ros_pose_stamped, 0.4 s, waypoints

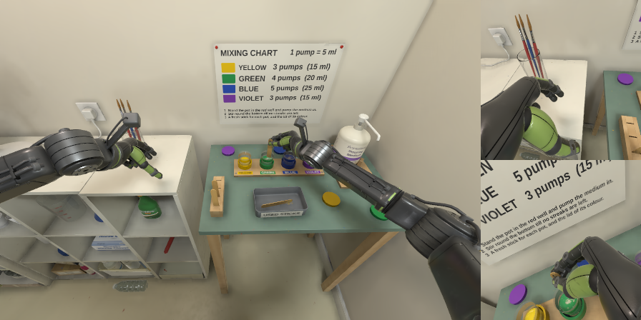R 693 -120 121, 42 75 -52, 86 -50 -3, 0, tips 15 41 124, 23 52 126, 7 54 125, -10 43 56, -22 42 51. L 500 246 194, 23 -40 -89, -86 -51 0, 80, tips 15 1 124, 24 -94 125, 6 -94 125, -10 -40 66, -21 -39 60. Base. Head 0 43. Camera 107 0 578, 73 0 -68, 0 -100 0
right_pose: {position: {x: 0.6929, y: -0.1204, z: 0.1213}, orientation: {x: -0.759, y: -0.429, z: -0.418, w: 0.255}}
right_gripper: {position: 0.0000}
right_thumb: {thumb_x: 0.0148, thumb_y: 0.0412, thumb_z: 0.1239}
right_index: {index_x: 0.0233, index_y: 0.0522, index_z: 0.1257}
right_middle: {middle_x: 0.0070, middle_y: 0.0537, middle_z: 0.1246}
right_ring: {ring_x: -0.0103, ring_y: 0.0428, ring_z: 0.0557}
right_little: {little_x: -0.0219, little_y: 0.0418, little_z: 0.0510}
left_pose: {position: {x: 0.5002, y: 0.2458, z: 0.1939}, orientation: {x: 0.843, y: -0.481, z: 0.207, w: 0.120}}
left_gripper: {position: 0.0795}
left_thumb: {thumb_x: 0.0150, thumb_y: 0.0005, thumb_z: 0.1244}
left_index: {index_x: 0.0242, index_y: -0.0939, index_z: 0.1251}
left_middle: {middle_x: 0.0064, middle_y: -0.0942, middle_z: 0.1255}
left_ring: {ring_x: -0.0100, ring_y: -0.0402, ring_z: 0.0660}
left_little: {little_x: -0.0213, little_y: -0.0389, little_z: 0.0596}
base: {forward: 0.0000, left: 0.0000, turn_left: 0.000}
head: {pan: 0.001, tilt: 0.750}

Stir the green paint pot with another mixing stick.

right_pose: {position: {x: 0.6718, y: -0.1111, z: 0.1220}, orientation: {x: -0.760, y: -0.429, z: -0.418, w: 0.254}}
right_thumb: {thumb_x: 0.0169, thumb_y: 0.0534, thumb_z: 0.1198}
right_index: {index_x: 0.0216, index_y: 0.0437, index_z: 0.1223}
right_middle: {middle_x: 0.0056, middle_y: 0.0471, middle_z: 0.1210}
right_ring: {ring_x: -0.0104, ring_y: 0.0430, ring_z: 0.0553}
right_little: {little_x: -0.0214, little_y: 0.0413, little_z: 0.0514}
left_pose: {position: {x: 0.4995, y: 0.2467, z: 0.1939}, orientation: {x: 0.843, y: -0.481, z: 0.208, w: 0.120}}
left_gripper: {position: 0.0797}
left_thumb: {thumb_x: 0.0151, thumb_y: 0.0010, thumb_z: 0.1243}
left_index: {index_x: 0.0242, index_y: -0.0940, index_z: 0.1251}
left_middle: {middle_x: 0.0064, middle_y: -0.0943, middle_z: 0.1255}
left_ring: {ring_x: -0.0100, ring_y: -0.0403, ring_z: 0.0658}
left_little: {little_x: -0.0209, little_y: -0.0389, little_z: 0.0591}
base: {forward: 0.0000, left: 0.0001, turn_left: 0.000}
